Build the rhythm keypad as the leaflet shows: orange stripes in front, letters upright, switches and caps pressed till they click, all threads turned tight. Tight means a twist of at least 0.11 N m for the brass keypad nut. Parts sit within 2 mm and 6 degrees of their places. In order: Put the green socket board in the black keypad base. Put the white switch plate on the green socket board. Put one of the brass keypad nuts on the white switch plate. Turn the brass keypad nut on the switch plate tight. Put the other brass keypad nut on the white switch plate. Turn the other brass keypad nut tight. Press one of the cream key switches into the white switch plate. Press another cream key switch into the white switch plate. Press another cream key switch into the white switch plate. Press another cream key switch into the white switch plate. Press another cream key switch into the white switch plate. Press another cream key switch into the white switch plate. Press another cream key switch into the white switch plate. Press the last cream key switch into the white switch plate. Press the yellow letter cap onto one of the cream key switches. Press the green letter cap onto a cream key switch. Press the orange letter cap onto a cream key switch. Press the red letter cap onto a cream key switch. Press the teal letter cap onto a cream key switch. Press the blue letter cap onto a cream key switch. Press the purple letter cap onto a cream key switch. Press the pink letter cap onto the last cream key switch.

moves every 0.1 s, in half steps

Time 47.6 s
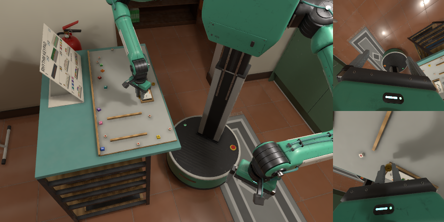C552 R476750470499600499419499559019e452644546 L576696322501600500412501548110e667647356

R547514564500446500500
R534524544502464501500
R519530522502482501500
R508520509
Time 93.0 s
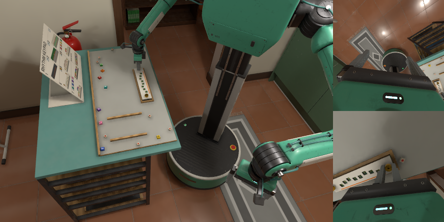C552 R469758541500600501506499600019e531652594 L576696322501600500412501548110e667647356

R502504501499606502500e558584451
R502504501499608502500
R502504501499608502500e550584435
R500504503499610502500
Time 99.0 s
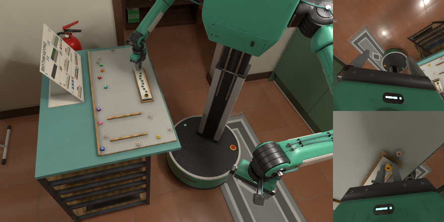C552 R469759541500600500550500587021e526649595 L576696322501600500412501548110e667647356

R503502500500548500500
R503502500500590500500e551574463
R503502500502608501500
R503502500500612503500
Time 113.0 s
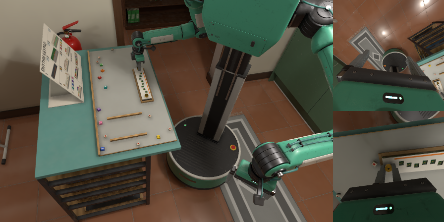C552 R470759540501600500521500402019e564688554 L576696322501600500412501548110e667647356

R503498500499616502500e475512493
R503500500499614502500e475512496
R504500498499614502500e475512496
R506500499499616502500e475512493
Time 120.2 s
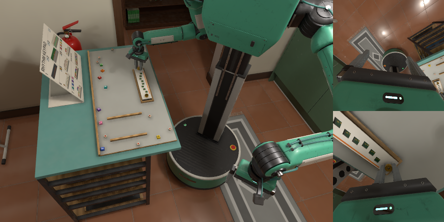C552 R470759540499600500413499550021e565689552 L576695322501600500412501548110e667647356

R506500499498564499500
R504500498498522499500
hold
hold
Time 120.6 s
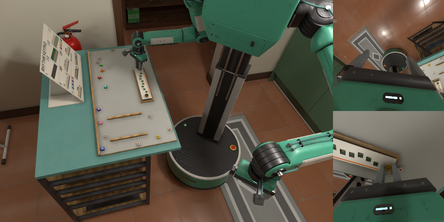C552 R470759540500600500430500572020e566691548 L576696322501600500412501548110e667647356

R506500499500500500510
R506500499500500500508
hold
R502502501
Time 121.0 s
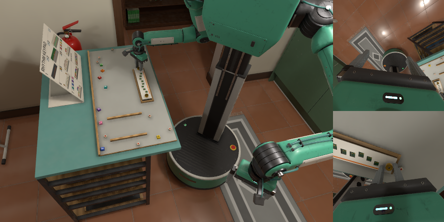C552 R471759540500600500431500572028e566691548 L576696322501600500412501548110e667647356

R500500503
R500488503500498500500
R503476502500490500482
R504470511500468500500
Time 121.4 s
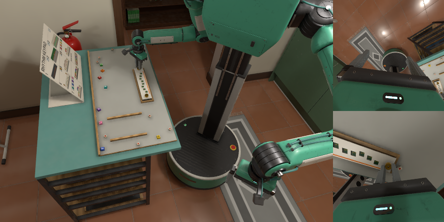C552 R470756540500600501428500570010e566690549 L576696322501600500412501548110e667647356

R504474518500446500500
R502486524500430500500
R502496527498422499500
R502500527498418499500
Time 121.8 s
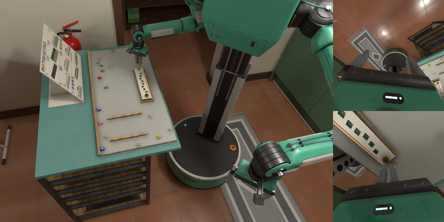C552 R470752545500600500403500526010e563681565 L576695322501600500412501548110e667647356

R501506526500420500500
R501520521500432500500
R502532517500446500500
R502536511500466500500
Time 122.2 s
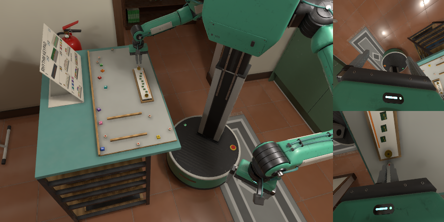C552 R469756550500600501404501473010e558672577 L576696322501600500412501548110e667647356

R502532504
R503518502499498502500
R504506501
hold
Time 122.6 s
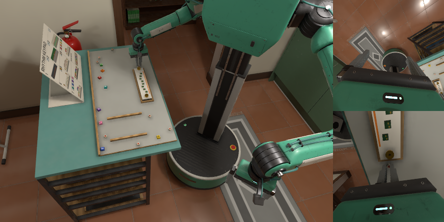C552 R469760551500600500405500468010e557673577 L576696322501600500412501548110e667647356

hold
hold
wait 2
R502508501
R502514501
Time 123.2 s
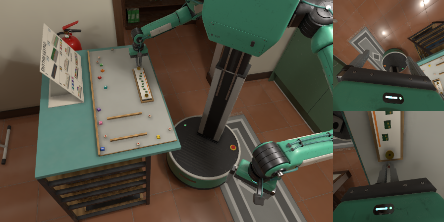C552 R469760551500600500405500468010e556673577 L576696322501600500412501548110e667647356

R502516501
R502514501
R502510501
R503506502500500500490
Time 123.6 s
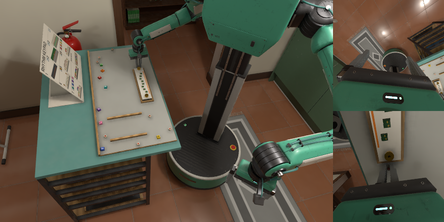C552 R469763551500600500405500468010e556674576 L576696322501600500412501548110e667647356

hold
R504504501
hold
R504500501
R504488501
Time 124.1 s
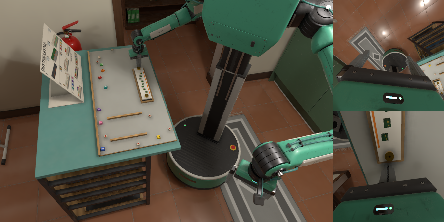C552 R469763551500600501405500468002e556674576 L576696322501600500412501548110e667647356

R505470496500498500500
R510450477500488500500
R516442457500476500500
R523462434500462500500
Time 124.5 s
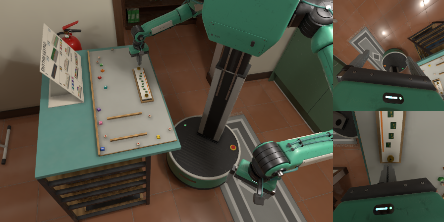C552 R471752544500600501410500455002e557670579 L576695322501600500412501548110e667647356

R526488417500452500500
R525498411500448500500
R525502411498450499500
R524506415498452499500
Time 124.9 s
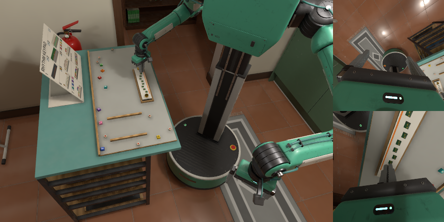C552 R476752524500600501434501425002e550670580 L576696322501600500412501548110e667647356

R524512423500456500500
R519520449500472500500
R510526477498486499500
R505518494
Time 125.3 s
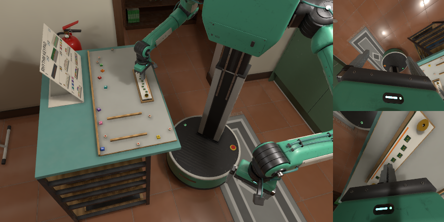C552 R478756514501600501450501414002e544674579 L576696322501600500412501548110e667647356

R503506500499500502500
hold
hold
hold
hold
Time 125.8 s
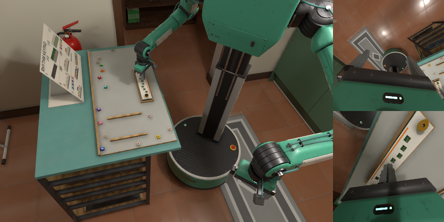C552 R478756514500600501449501414002e544674578 L576696322501600500412501548110e667647356

hold
R504504501501500498500
R503506500501498496500
R503506500
R503508500
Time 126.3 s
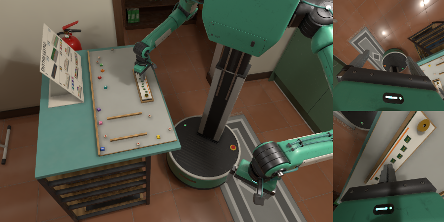C552 R478757514502600501450502413002e543674578 L576696322501600500412501548110e667647356

R504510501
R504510501
R503510500
R503510500
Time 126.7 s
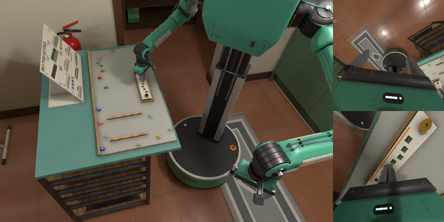C552 R478758514502600501450502413002e543675578 L576695322501600500412501548110e667647356

R503514500
R503518500
hold
R503516500
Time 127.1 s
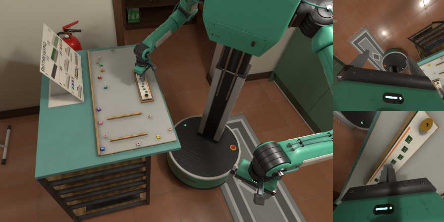C552 R478759514501600502450502413002e542675577 L576696322501600500412500548110e667647356

R503510500
R503506500
R503502500
R503498500
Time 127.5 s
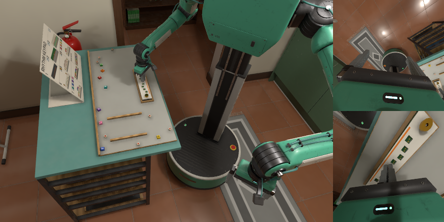C552 R478759514502600502450502413002e543675577 L576696322501600500412501548110e667647356

hold
hold
R503500500500500500510
R503502500500500500507
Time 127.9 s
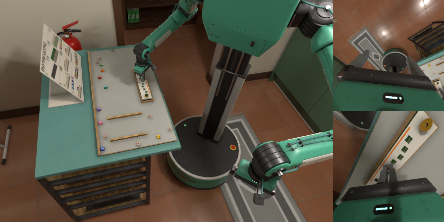C552 R478758514502600501450502413012e543675577 L576695322501600500412501548110e667647356

hold
R504500501
R503488500
R499474492500498500500
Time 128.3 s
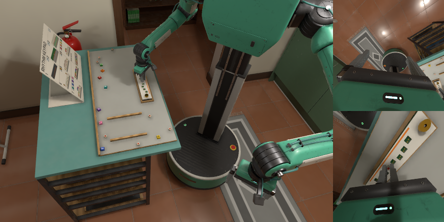C552 R478757513502600501450502413009e542675578 L576696322501600500412501548110e667647356

R488468460500492500500
R473472429500486500500
R465484411500482500500
R462496401499480502500
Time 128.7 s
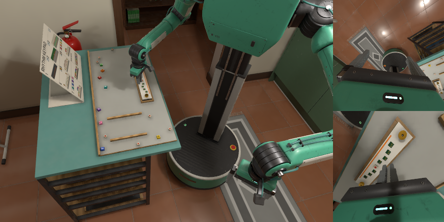C552 R472752499502600501458502409009e531680572 L576696322501600500412501548110e667647356

R462500398499478502500
R462500401500478500500
R462500401500480500500
R462500398499480502500e394522412
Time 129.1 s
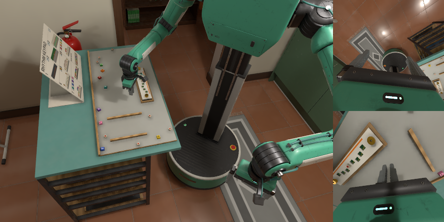C552 R463752476502600502474502404009e513689557 L576695322501600500412501548110e667647356

R462500398499480502500e388508412
R460500401500480500500
R462500401498480499500e412506398
R464498399497480500500e412496398
